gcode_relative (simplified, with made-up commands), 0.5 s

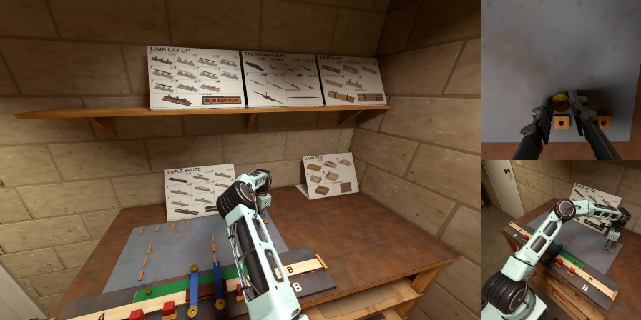R 659 -149 36, 2 0 -100, 96 27 2, 29. Base. Camera 10 114 692, 90 -21 -39, -23 -97 0

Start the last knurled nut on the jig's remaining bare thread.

G91 G1 X-19.5 Y23.1 Z38.5 A-0.2 B0.3 C20.8 S18.0
